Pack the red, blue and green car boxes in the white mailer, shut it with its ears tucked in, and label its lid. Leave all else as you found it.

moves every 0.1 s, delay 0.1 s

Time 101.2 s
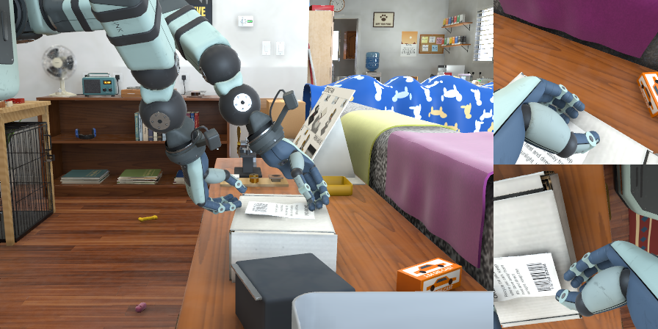C511 R496553455582535546460592502015t513526604i517553605m503553605r489554603e458462388 L529550447534571438440466428029t513482604i518440605m504440605r490437601e459467496

R477490483t500489500i500511500m500511500r500511500 L466496503r493478500
R475486472t500489500i500511500m500511500r500511500 L456502503r494487499
R473485464t500490500i500510500m500510500r500510500 L469510501r495493500
R474486460 L487516500r496503501
R477487462 Lr494507501
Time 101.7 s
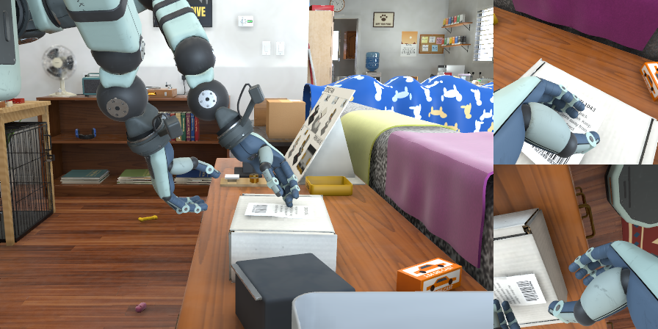C511 R482546441582535546460592502046t513510604i517569606m503569605r489569603e453456376 L517548449536570438439467428030t513482604i518440605m504440605r491416602e458460501

R480489467 L495512499r494509501
R485492475 L493505498r494510502
R490494484 L487500498r491510502
R495497493 L473499500r494513501
L466502502r495511500
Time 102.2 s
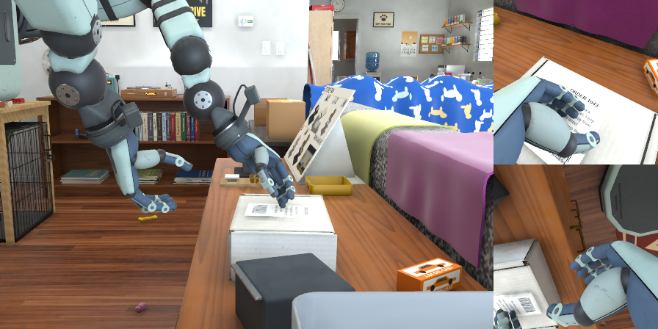C511 R474541427582535546459591502050t513508604i517571605m503571605r489571603e442452358 L513548449534571439440467428030t513482604i518440605m504440605r488428604e458460501

L478508502r498509499
L493511501r499506499
L498510500r500503499
L497505499
L497498497r499497501
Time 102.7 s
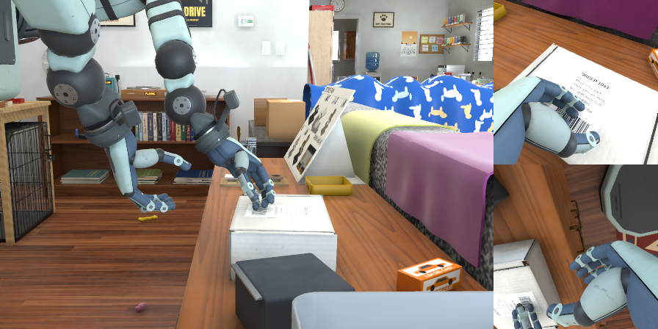C511 R474541427582535546460591502050t513508604i517571605m503571605r489571603e442452358 L507550450534571438440466428030t513482604i518440605m504440605r488443601e458459502

L497493494r499496502
L498493486r500496501
L498498481r502498500
L498506488r503500500
L499510497
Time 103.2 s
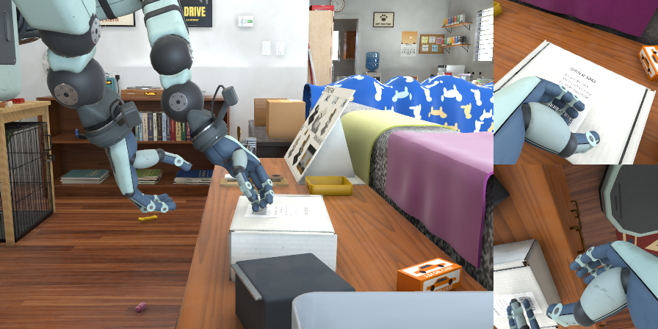C511 R474541427582535546460591502050t513508604i517571605m503571605r489571603e442452358 L505549443533571438440465428030t513482604i518440605m504440605r488438602e458459498

L499507502
L499503501r500497501
L500496500r499496501
L506491499r498495501
L521493499
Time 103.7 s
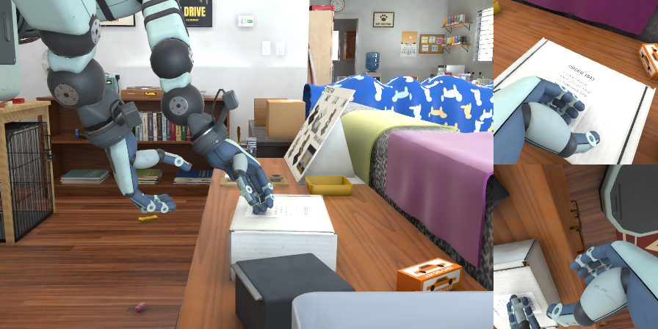C511 R474541427582535546460591502050t513508604i517571605m503571605r489571603e442452358 L506550443533571438440465428030t513482604i518440605m504440605r490439602e458460497

L529499499r500499500
R499499501 L518507500r500501500
L504510501
L498506501
L497503500
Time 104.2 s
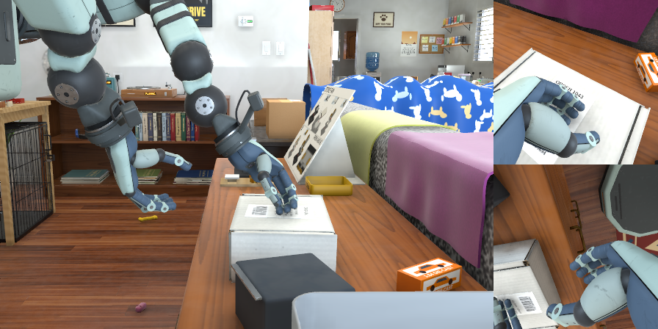C511 R474541427582535546460591502050t513508604i517571605m503571605r489571603e442452358 L515551442534571438440465428029t513482604i518440605m504440605r490442601e458463496

L499497499r499496501
L505492499
L521493499
L528498499r500499500
L517507499r500501500
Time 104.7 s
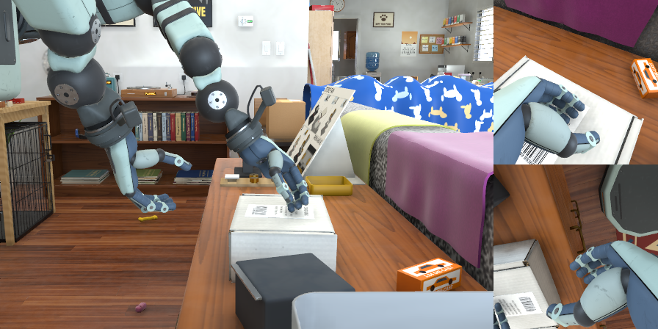C511 R474541427582535546460591502050t513508604i517571605m503571605r489571603e442452358 L522549441533571438440465428030t513482604i518440605m504440605r489438602e458463495

L504510500
L498506501
L497505500r499497501
hold
Lr498495501
Lr498495502
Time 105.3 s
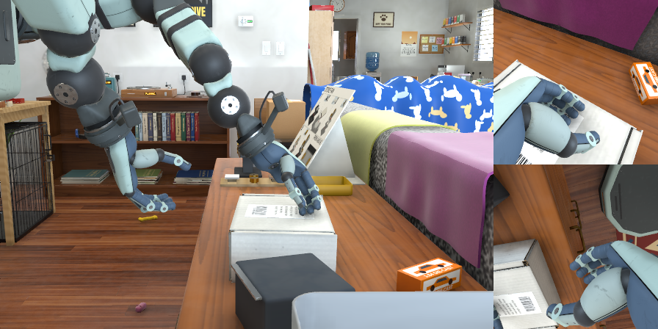C511 R474541427582535546460591502050t513508604i517571605m503571605r489571603e442452358 L525551441534571438440465428030t513482604i518440605m504440605r490442601e458467493

Lr498494502
Lr498493502
hold
R499499500 Lr497492502
R498498500
Lr497491502
hold
R500500501 Lr497490503
hold
L497501503r497490503
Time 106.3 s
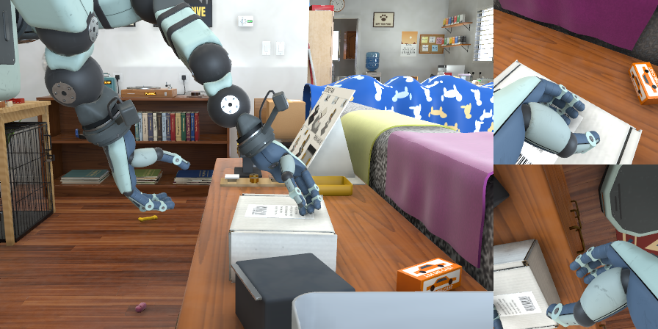C511 R473541427582535546460591502050t513508604i517571605m503571605r489571603e441451357 L525550441534571438440466428030t513482604i518440605m504440605r490441601e458467493

L498495507r497489502
L499494522
L499497537
L499503532
L499510515r500498500
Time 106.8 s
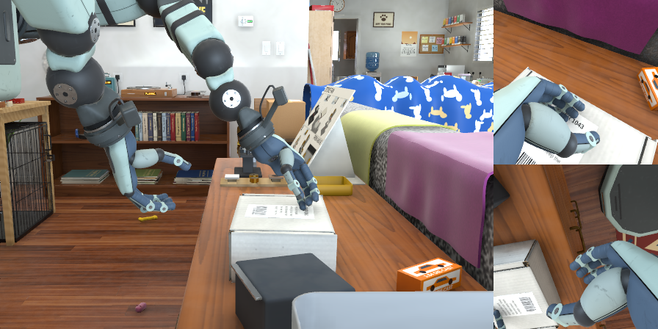C511 R474541427582535546460591502050t513508604i517571605m503571605r489571603e442451358 L525549450534571438440465428030t513482604i518440605m504440605r487433604e459463501

L498511503r500498500
Lr499496501
L496503499
L494496499
L483494500
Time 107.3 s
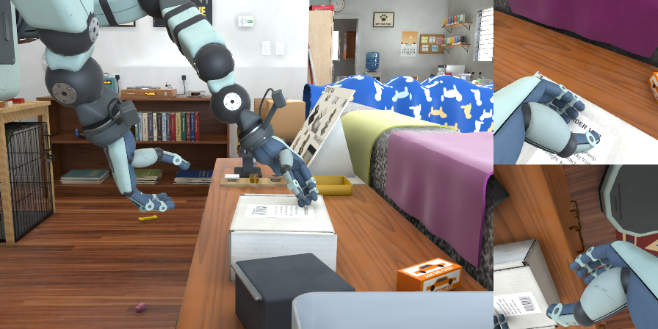C511 R473541427582535546460591502050t513508604i517571605m503571605r489571603e442451357 L525550454534571438440466428030t513482604i518440605m504439605r490438602e459463503

L469496502r499498500
L473502502
L487509501r501504499
L497510500r501504499
Lr500503500
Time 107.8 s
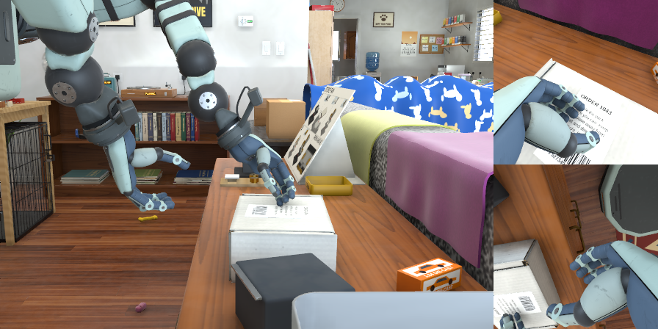C511 R473541427582535546460592502050t513508604i517571605m503571605r489571603e441451357 L516550454535570438440466428030t513482604i518440605m504439605r490436602e458460506

L497501499
L494494498
L484492500r498499501
L471494502r499499500
L473502503
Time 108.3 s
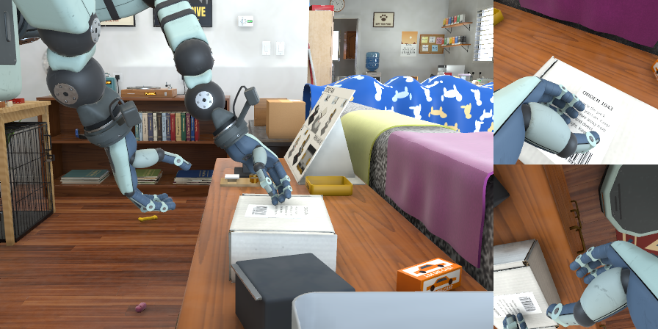C511 R474541427582535546459591502050t513508604i517571605m503571605r489571603e441451357 L513549454533571438440465428030t513482604i518440605m504439605r490439602e458458507

L488510502
L498510501
hold
hold
Lr499495502
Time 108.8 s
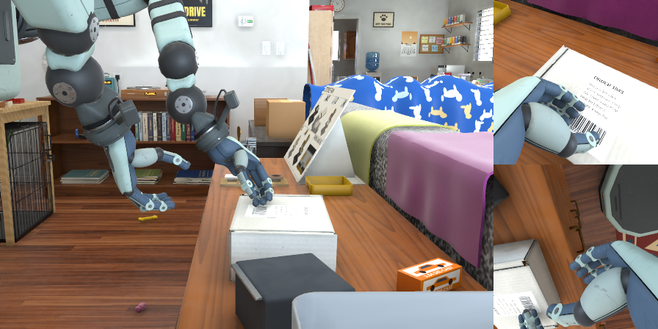C511 R473541427582535546460591502050t513508604i517571605m503571605r489571603e441451357 L506551455534571438440466428030t513482604i518440605m504439605r490442601e458458507

hold
Lr499494502
Lr498493502
L499495498
L499483499t500501500i500499500m500499500r498491502
L498475507t500505500i500495500m500495500r499490501
L493473517500500498500t500508500i500492500m500492500r501493499
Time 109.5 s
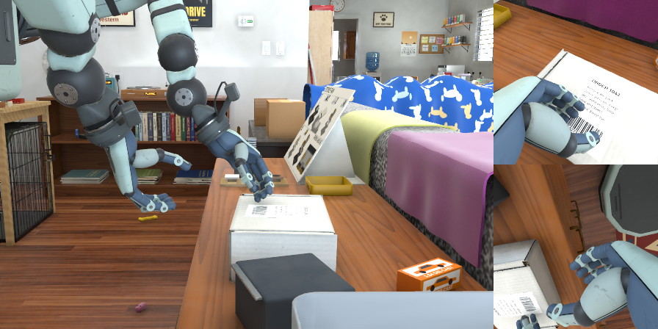C511 R474541427582535546459591502050t513508604i517571605m503571605r489571603e441451357 L506546455534571438440465428031t513482604i518439605m504439605r488435603e457456508

L489476529500501496500t500509500i500491500m500491500
L486481540500502495500
L485484545501502495500
L485485545501501495500
L484484544501501494500e477493550
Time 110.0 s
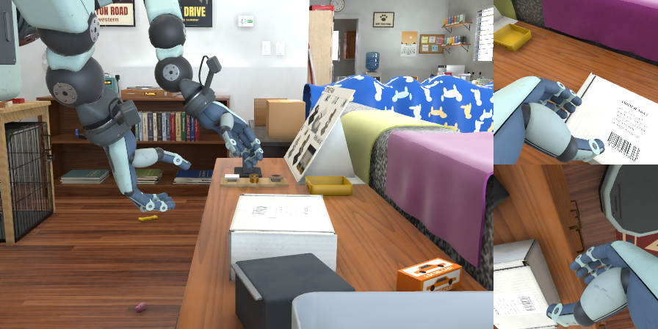C511 R473541427582535546460591502050t513508604i517571605m503571605r489571603e441451357 L501535475538569438436471429050t512492604i518429605m503429605r490429602e451445525

L484484544501502494500e471497554
L485485543501502495500
L486485541500502495500
L488488533500502496500
L491492523500501497500
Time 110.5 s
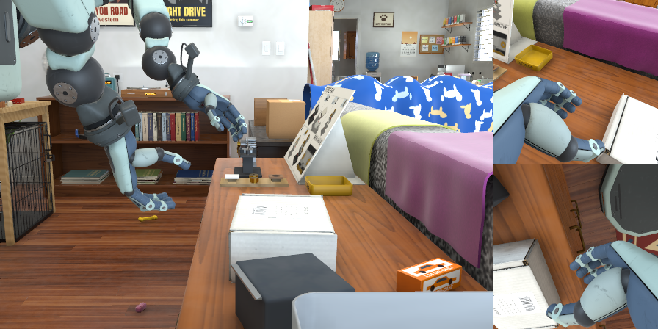C511 R473541427582535546460591502050t513508604i517571605m503571605r489571603e441451357 L494527499543565438431479430050t513492604i518429605m503429605r490429602e434443554

L495495512
L498498503
hold
hold
L499499500
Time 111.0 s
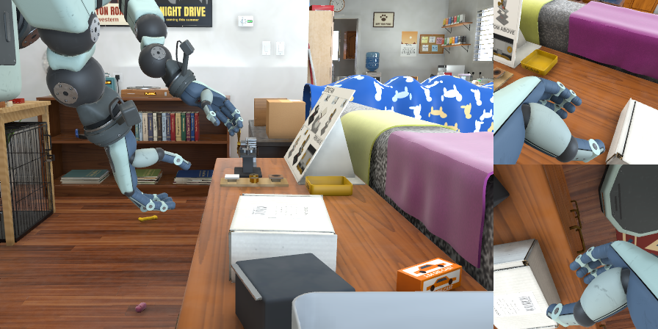C511 R474541427582535546460591502050t513508604i517571605m503571605r489571603e441451357 L492525504544565438430480431050t513492604i518429605m503429605r490429602e426445562

hold
hold
hold
hold
hold
